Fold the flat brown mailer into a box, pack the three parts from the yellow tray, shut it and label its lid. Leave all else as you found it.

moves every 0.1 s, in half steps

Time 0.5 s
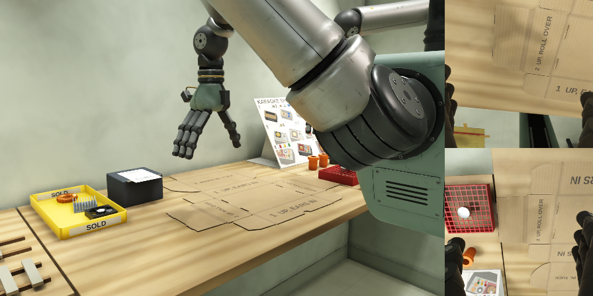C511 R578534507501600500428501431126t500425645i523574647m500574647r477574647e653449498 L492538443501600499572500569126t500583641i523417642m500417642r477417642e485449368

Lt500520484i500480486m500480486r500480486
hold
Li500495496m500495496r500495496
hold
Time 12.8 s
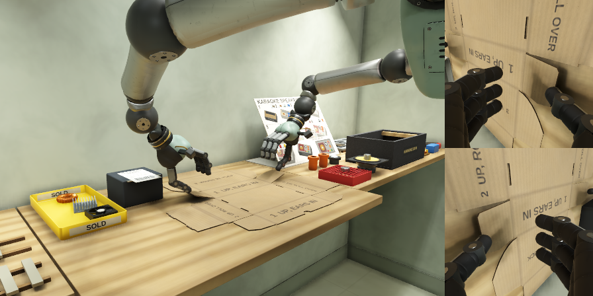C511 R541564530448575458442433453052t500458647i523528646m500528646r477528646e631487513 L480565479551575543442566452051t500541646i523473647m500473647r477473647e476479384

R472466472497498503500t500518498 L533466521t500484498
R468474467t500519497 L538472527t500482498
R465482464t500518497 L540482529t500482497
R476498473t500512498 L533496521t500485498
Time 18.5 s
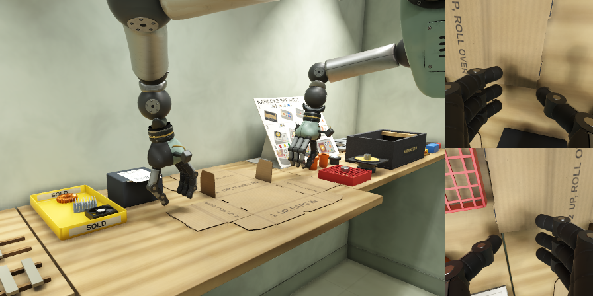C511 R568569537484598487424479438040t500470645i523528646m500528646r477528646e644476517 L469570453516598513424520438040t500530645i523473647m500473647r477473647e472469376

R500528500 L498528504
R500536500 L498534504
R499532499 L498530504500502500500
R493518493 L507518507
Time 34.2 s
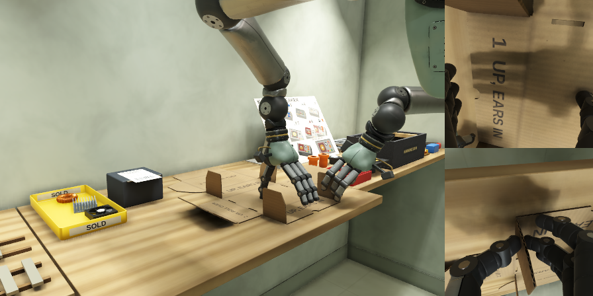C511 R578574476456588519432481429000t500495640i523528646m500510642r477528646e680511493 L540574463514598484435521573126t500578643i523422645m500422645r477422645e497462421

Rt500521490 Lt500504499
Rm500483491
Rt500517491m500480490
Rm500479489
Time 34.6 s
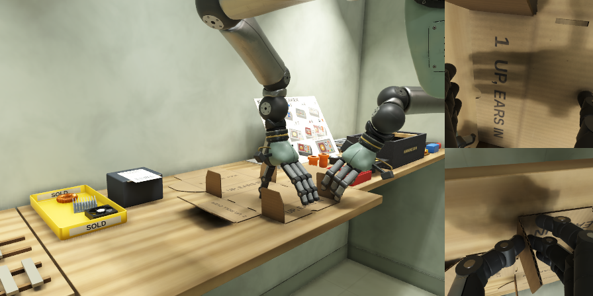C511 R578574476456588519432481429000t500499641i523528646m500514643r477528646e680511493 L540574463514598484435521573126t500580642i523422645m500422645r477422645e498462421

hold
hold
R493492501492500494500 L497522494
R488482505485500487500e432496535
R485474513478500479500e414472557 L499522493
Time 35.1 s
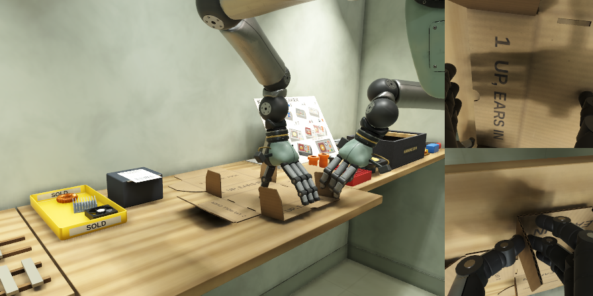C511 R577572477461591512431480430000t500499641i523528646m500514643r477528646e674511496 L540574463514598484436522573126t500582642i523422645m500422645r477422645e498463421

R482470519473500473500e408450565 L500522492t500499500
R479468522469500472500e414434563 Lt500498501
R476468524467500470500e418420559 L502520490t500496502
R473472527469500472500e424420548 L502520487t500494503
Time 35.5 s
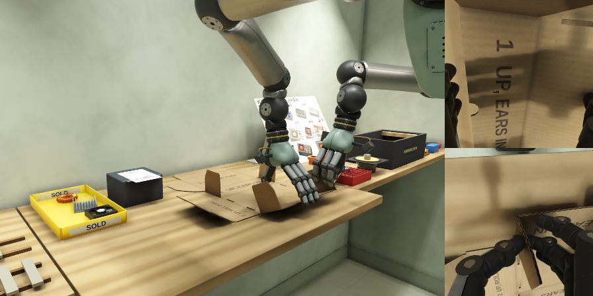C511 R574568481478597494428480434000t500499641i523528646m500514643r477528646e656499509 L541575463515598484436522573126t500585639i523422645m500422645r477422645e497463421

R470470530469500472500e422426536 L503518486t500492504
R469476528470500476500e425436525 L503518486t500490506
R470482527474502480500e431444517 L503516486t500488507
R479486516485502489500e459466508 L503516486t500485508
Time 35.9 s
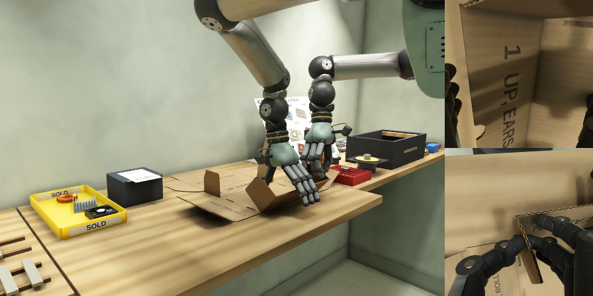C511 R569564488498596472423480439000t500499641i523528646m500514643r477528646e641485515 L541575463515598484436522574126t500588638i523422645m500422645r477422645e497463421

R490488504494500497500 Lt500483509
Lt500482509
R493492498 Lt500480510
Lt500477510i500502501m500502501r500502501
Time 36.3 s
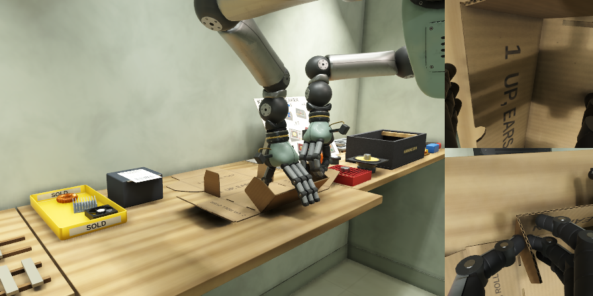C511 R569564488499595470423480439000t500499641i523528646m500514643r477528646e639484515 L541575463515598484436522574126t500587639i523422645m500422645r477422645e497463421

Lt500477510i500506502m500506502r500506502
Li500518506m500518506r500518506
Li500520506m500520506r500520506
R494492500 Li500520505m500520505r500520505
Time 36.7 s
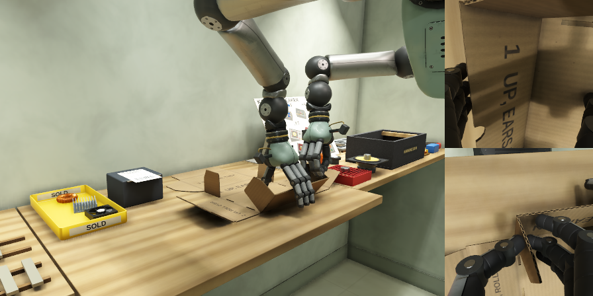C511 R569564487499595470423480439000t500499641i523528646m500514643r477528646e639484515 L540575463515598484436522574126t500586639i523439650m500439650r477439650e497463421

Li500520503m500520503r500520503
Li500520502m500520502r500520502
Li500520501m500520501r500520501
Li500520499m500520499r500520499
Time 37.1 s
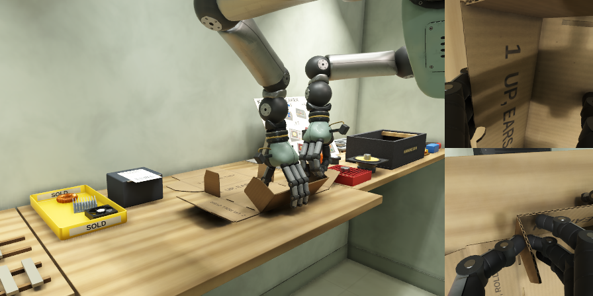C511 R569564488499595470423480439000t500499641i523528646m500514643r477528646e639484515 L541575463515598484436522574108t500585640i523460653m500460653r477460653e497463421

Li500520498m500520498r500520498
L505518485i500520497m500520497r500520497
Li500520496m500520496r500520496
Li500519495m500519495r500519495
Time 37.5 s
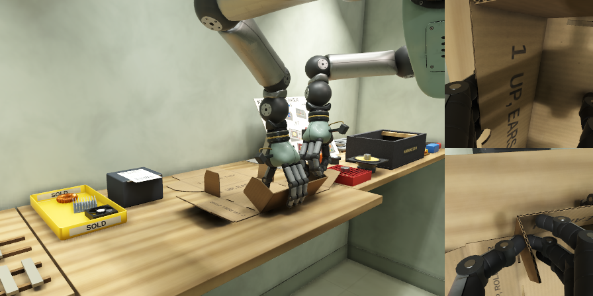C511 R568564488498596470423480439000t500499641i523528646m500514643r477528646e639484515 L541575462515597483436523573093t500586640i523476650m500475650r477476650e497463421

Li500519494m500519494r500519494
Li500518493m500518493r500518493
R499500496t500511493m500484492
R500500494t500503498m500495498
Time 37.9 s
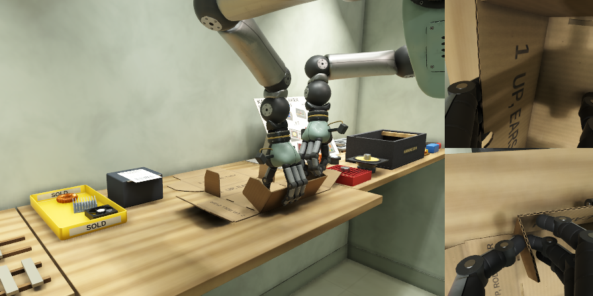C511 R568564488498595470423479440000t500499641i523528646m500514643r477528646e639483515 L541575462515598484436522574077t500585640i523491644m500491644r477492644e497463421

Rt500499500m500501500
R503500494i500501501r500501500
R504496496t500499500i500502501r500502500
R506482500i500503501m500500499e500480506
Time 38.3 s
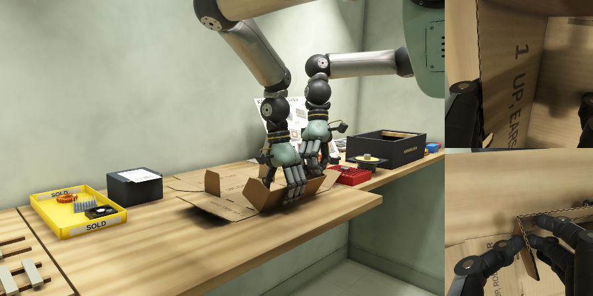C511 R568563488498595470423479440002t500497642i523529647m500516644r477529646e639483515 L541575462515598484436522574073t500584640i523494643m500493643r477494644e497463421

R505462509t500497500i500505500m500503500r500504500e499456511 L499516493
R497440524t500487501i500508500m500510501r500507500e497432514 L497516494482502486500i500507497m500507497r500508497
R486436538503500500500t500479502i500509499m500514502r500509500e487418512 L496514496481500485500i500510495m500510495r500510495
R459462562510500508500t500478503i500506500m500511503e473416509 L496514496480500483500i500511494m500511494r500512494
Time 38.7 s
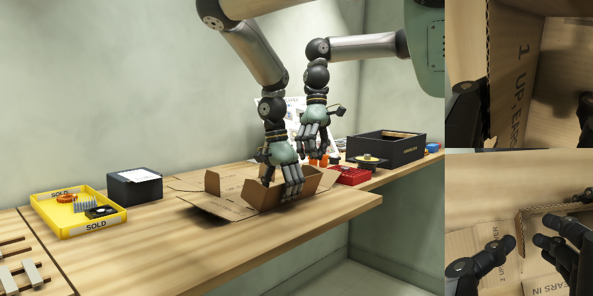C511 R566551494497596472424480439024t500484643i523537646m500526645r477536647e639470518 L541574463517597481436525573068t500582642i523497642m500497642r477496643e498463421

R434494582514500512500t500484502i500502500r500503500e459430500 L497514494480502483500i500511493m500511493r500512493
R422510596516500515500t500490501i500499500m500502501r500499500e452460495 L497516494480502483500i500511493m500511493r500511493
R421514594519500515500i500498500m500499500r500498500e451492494 L499516493i500511493m500511493r500511493
R421518591519500515500i500497500m500498500r500497500e448508491
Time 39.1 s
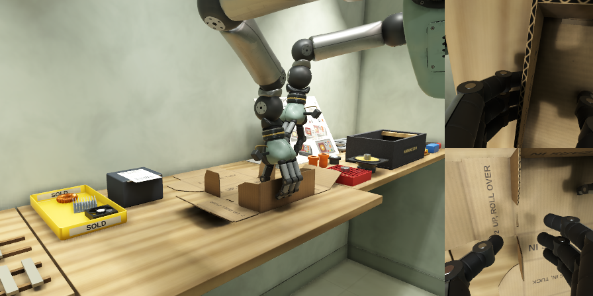C511 R549553514487598484426480436040t500472644i523537646m500529646r477537647e629460517 L540573463519596479437528572060t500580642i523503639m500503639r477503640e499463422

R424520586516500515500i500497500r500497500e447508486 L501520489484502485500
R428528579515500513500i500497500r500497500
R441540560514500512500i500497500r500497500
R460554531i500497500r500497500 L500520492484502488500
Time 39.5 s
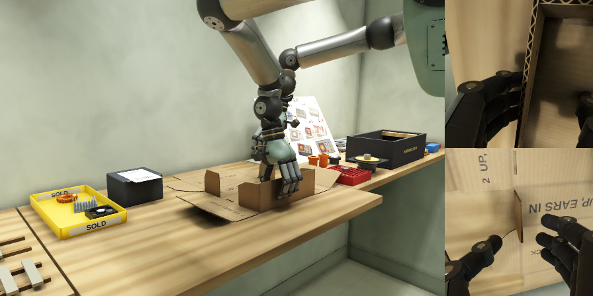C511 R535560530478597493428480434039t500471644i523534647m500528646r477533647e618463514 L540573463520596479437529572060t500581642i523504639m500503639r477503640e499463422

R476562506i500497500r500497500 L500520492
R483568496i500497500r500497500
R486562494i500497500r500496500
R492536497i500496500
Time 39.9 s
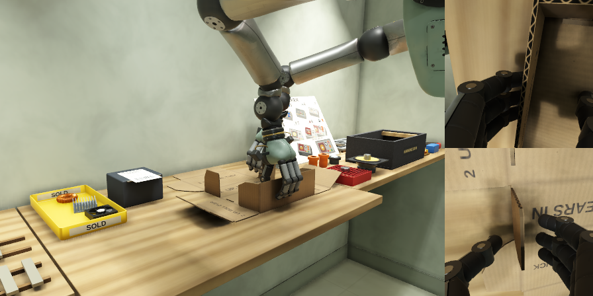C511 R532572530478597494428480434039t500471644i523531647m500528646r477531647e611471510 L540573463519596479437529572060t500581642i523504639m500503639r477503640e499463422

hold
R500500500
hold
Rt500511500m500489500
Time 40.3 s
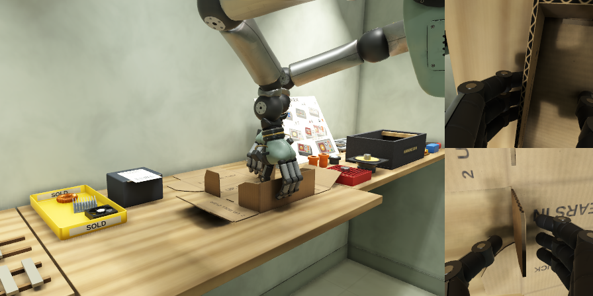C511 R532573530478597494428480434039t500471644i523528647m500528646r477529647e611472510 L540573463519596479437529572060t500581642i523504639m500503639r477503640e499463422

R499500499t500522497m500483496
Rt500525494m500482494
Rt500525492m500483493
Rt500522491m500483492
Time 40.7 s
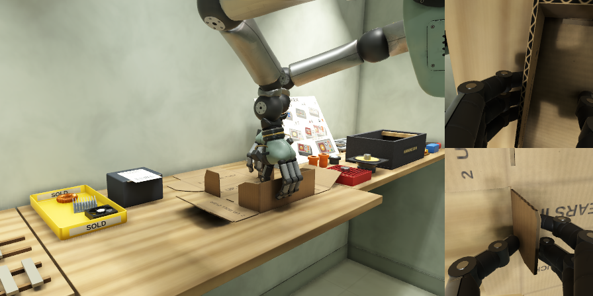C511 R532573530478597494428480434000t500494641i523528647m500510642r477529647e611473510 L540573463519596479437529572060t500581642i523504639m500503639r477503640e499463422

Rt500522489m500484492
Rt500522488m500484491
Rt500523487
Rt500521488m500481490
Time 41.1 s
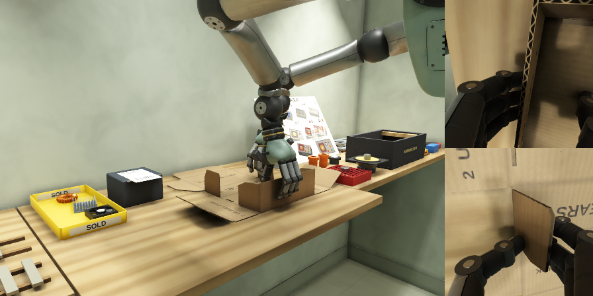C511 R532574530478597494428480434000t500499640i523528647m500514643r477529647e611473510 L540573463519596479437529572060t500581642i523504639m500503639r477503640e499463422

Rt500519489
Rt500517489m500478489
hold
hold
R502492496504500504500
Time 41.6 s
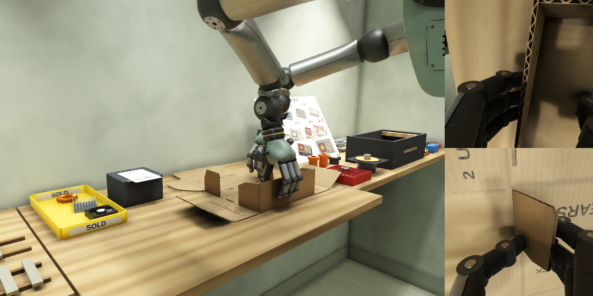C511 R532573530478597495428480434000t500500641i523528647m500515643r477529647e611473510 L540573463519596479437529572060t500581642i523504639m500503639r477503640e499463422

R505484490511500509500
R512476484516500515500
R517470477520500519500
R524468470523498522500
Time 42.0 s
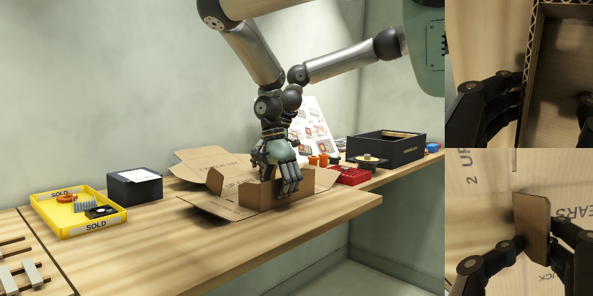C511 R534569528469595506429481432000t500500641i523528647m500515643r477529647e624471515 L540573463519596479437529572060t500581642i523504639m500503639r477503640e499462422

R529470463526498525500e585492519
R532478458526500525500
R532486455526498522500
R533494456526498522500
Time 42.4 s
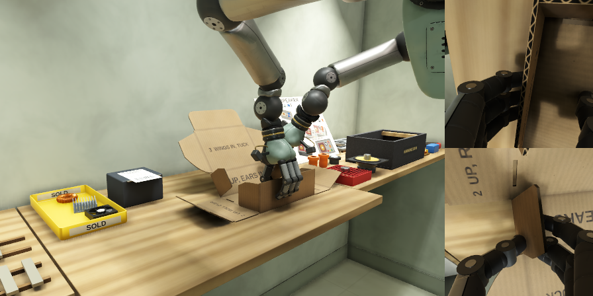C511 R541564520451584526433483428000t500500640i523528647m500515643r477529647e641471518 L540573463519596479437529572060t500581642i523504639m500503639r477503640e498463422

R530502459523498522500
R526506463519498518500
R521508470515498513500
R514506477508498509500
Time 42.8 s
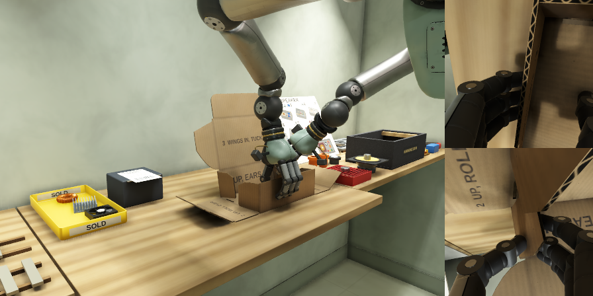C511 R546565515442573537435485426000t500501640i523528647m500515644r477529647e651476517 L540573463519596479437529572060t500581642i523504639m500503639r477503640e499463422

R508504485
R499500493499498499500
R493496501493498495500
R479492516484498485500
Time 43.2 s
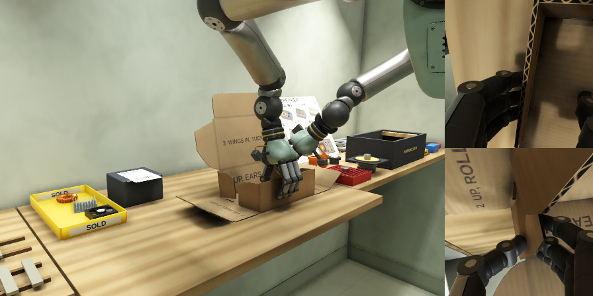C511 R545565515443574534435484426000t500501640i523528647m500515644r477529647e652476517 L540573463519596479437529572060t500581642i523504639m500503639r477503640e499463422

R469490531473500476500e440468506
R463496542469500472500e421466502
R461504541469500472500
R469508534473500476500
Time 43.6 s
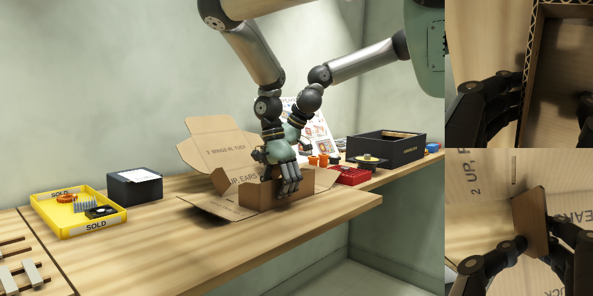C511 R538566523458589516432481429000t500502639i523528647m500516644r477529647e638471517 L540573463519596479437529572060t500581642i523504639m500503639r477503640e499463422

R476510524478502482500
R485508516488502490500
R491504508495500494500
L501520489
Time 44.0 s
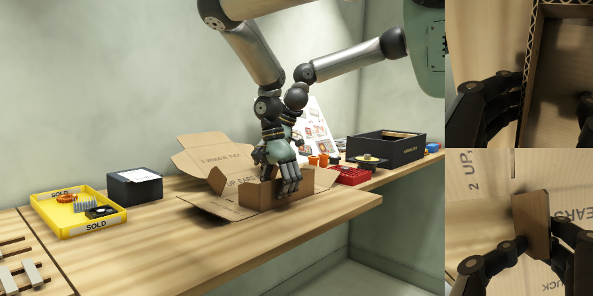C511 R536567526465593508430480431000t500502639i523528647m500516644r477529647e629470516 L540573463519596479437529572060t500581642i523504639m500503639r477503639e499463422

hold
hold
Rt500508495m500488495
R499498501t500501500m500499500
Rt500499500i500501500m500501500r500501500
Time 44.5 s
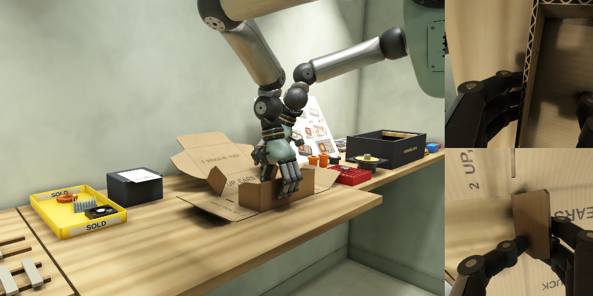C511 R536567526465593509430480431000t500501640i523528647m500518644r477529647e628470516 L540573463519596479437529572060t500581642i523504639m500503639r477503639e499463422

R499494499t500499500
R506482497t500499499i500502500r500502500
R511466498t500499499i500502500m500500499r500502500
R517448498t500495500i500505500m500504500r500505500
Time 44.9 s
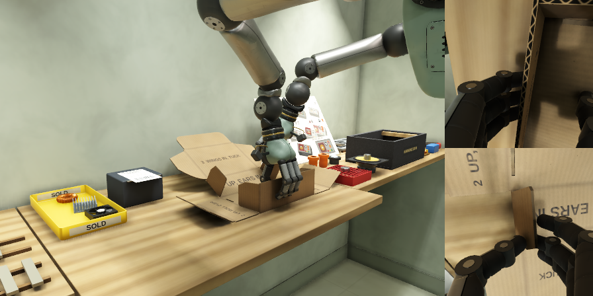C511 R537562526465593509430480431002t500499639i523530647m500519644r477530647e631468517 L540573463519596479437529572060t500581642i523504639m500503639r477503639e499463422

R518440499496500501500t500481503i500508500m500512501r500508500
R510454508472502514500t500473505i500511500m500515502r500511500
R499476517448504529500t500471504i500512500m500516502r500512500
R493492525439506537500t500475503i500512500m500514502r500512500
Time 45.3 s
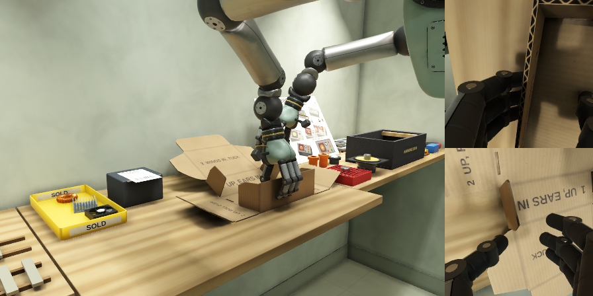C511 R538553527452587487433455441042t500474644i523542647m500534646r477542647e640467518 L540573463519596479437529572060t500581642i523504639m500504639r477503639e499463422

R486500529436506540500t500480501i500512500m500513501r500512500e522550494
R480512529439508543500t500483501i500512500m500513500r500512500e502562490
R475524529446512544500t500485500i500512500m500512500r500512500
R472544523460518545500t500486500i500512500m500512500r500512500
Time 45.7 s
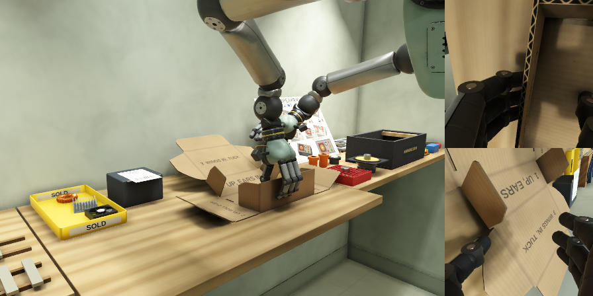C511 R534555532430560462448420469073t500457645i523554647m500548647r477555647e642481516 L540573463519596479437529572060t500581642i523504639m500504639r477503639e499463422

R472556520474522540500t500487500i500512500m500512500r500512500
R483542511488516525500t500487500i500511500m500512500r500511500
Rt500487500i500511500m500512500r500510500
Rt500487499i500511498m500512499r500511498
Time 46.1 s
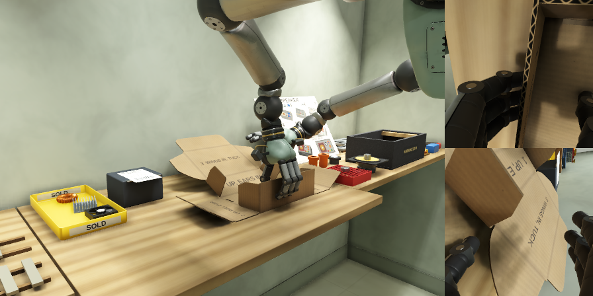C511 R530562535416541464463409484106t500441645i523571647m500564647r477571647e641494511 L540573463519596479437529572060t500581642i523504639m500504639r477503639e499463422

Rt500489499i500509497m500509499r500509497
Ri500504498r500505498
Rt500495500i500501500m500501500r500501500
Ri500499501m500498500r500499501
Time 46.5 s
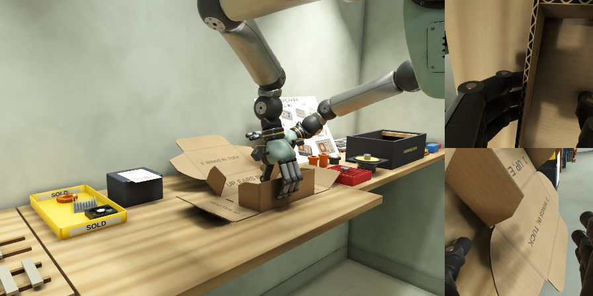C511 R530562535416541464462409484121t500432645i523577645m500571646r477577645e641494511 L540573463519596479437529572060t500581642i523504639m500504639r477503639e499463422

R497502497i500498501r500497501
Ri500497501m500497500r500497501
Ri500497501r500497501
Ri500497501r500497501
Ri500497500
R487500495500500503500i500496500r500497500
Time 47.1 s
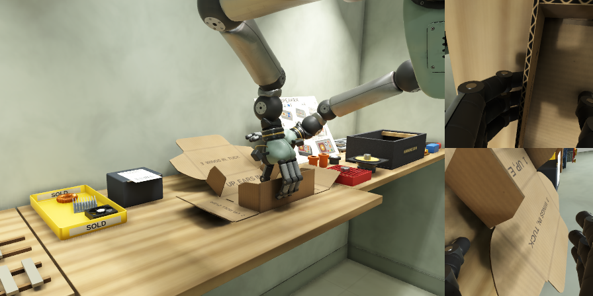C511 R530562535416541464462409484118t500431645i523572647m500567647r477573647e641494511 L540573463519596479437529572060t500581642i523504639m500504639r477503639e499463422

R468502489497502508500i500497500r500497500
R457504480495502513500i500497500r500497500
R456502473492500515500r500497500
R470500473494500514500i500498500
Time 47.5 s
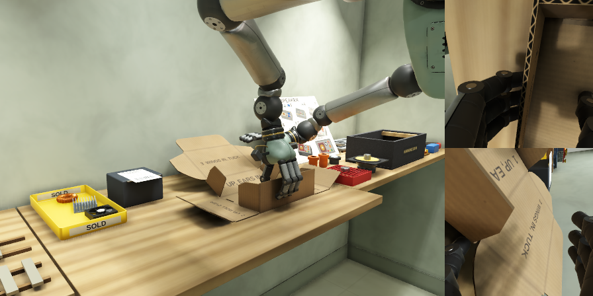C511 R522563531413532463470405488118t500431645i523568647m500567647r477568647e636499508 L540573463519596479437529572060t500581642i523504639m500504639r477503639e499463422

R490496480497500508500
R508492476507492507500
R521484473524480511500
R530482465537468517500
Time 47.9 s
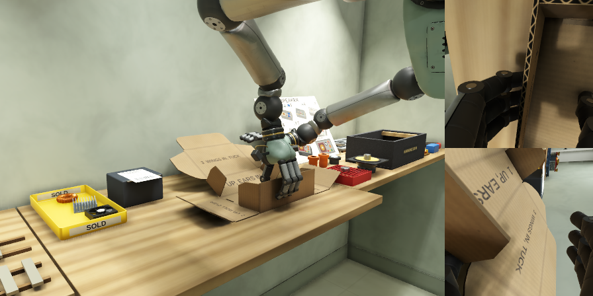C511 R523561526413529459478405480118t500431645i523567647m500567647r477567647e639499509 L540573463519596479437529572060t500581642i523504639m500504639r477503639e499463422

R534482458548460523500
R540486455552458531500
R546492455554456535500t500501500
R547500460553458538500
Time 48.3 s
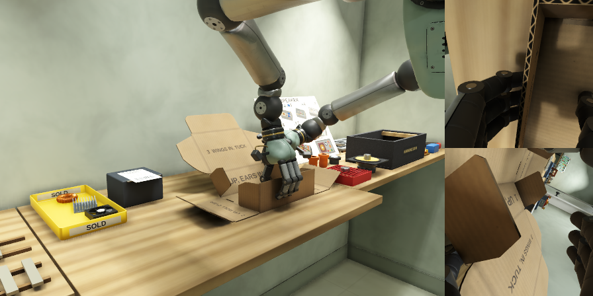C511 R532558517422529445510419443119t500430645i523567647m500567647r477567647e643493512 L540573463519596479437529572060t500581642i523504639m500504639r477503639e499463422

R548504464552460539500
R550504465548460540500
R549500471541462539500t500502501
R539502478532472533500t500503501
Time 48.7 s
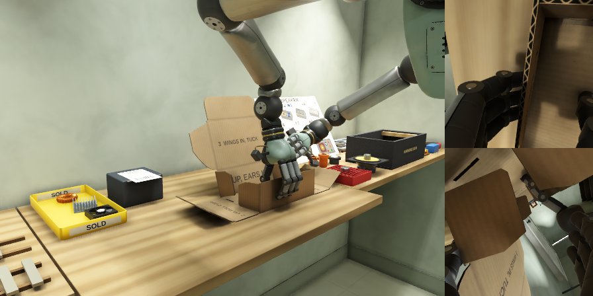C511 R542559510430529435545447428120t500430644i523567647m500567647r477567647e646487514 L540573463519596479437529572060t500581642i523504639m500504639r477503639e499463422

R525506483526486525500
R512510486520498519500t500505502
R506512489518500516500
R502518493512500510500t500506502
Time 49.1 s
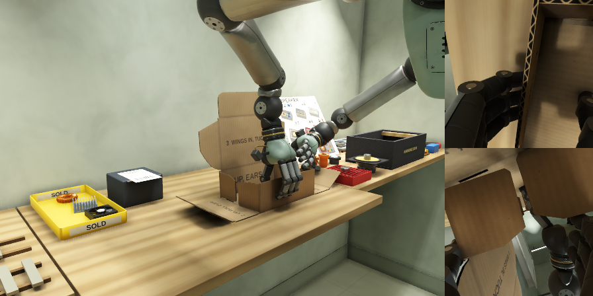C511 R547560507431529434560471425120t500429644i523567647m500567647r477567647e650486514 L540573463519596479437529572060t500581642i523504639m500504639r477503639e499463422

R499526496
R500530497
Rt500505502
Ri500495502
